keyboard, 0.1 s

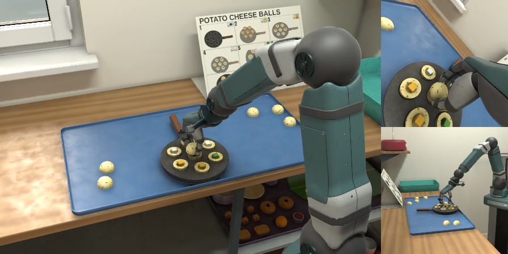R 14 707 928, 0 100 0, -47 0 88, 35, tips 15 21 124, 23 71 126, 6 71 125. Base. Camera 775, 0 57 82, 100 -1 0

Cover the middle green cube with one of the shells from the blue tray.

> f3 x15
